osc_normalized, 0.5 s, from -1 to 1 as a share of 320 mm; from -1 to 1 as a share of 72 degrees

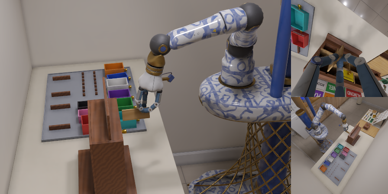R 502 308 1033, 25 1 -97, -1 100 1, 0, tips 0 -11 146, 6 4 144, -5 4 145. Base. Camera 634 1663 1871, -9 -86 -50, -99 12 -3

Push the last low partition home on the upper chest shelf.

[0.024, 0.000, -0.001, -0.016, -0.011, 0.007, 0.76, 0.000, 0.000, 0.000, 0.000, 0.000, 0.000, 0.000, 0.000, 0.000, 0.000, 0.000, 0.000]
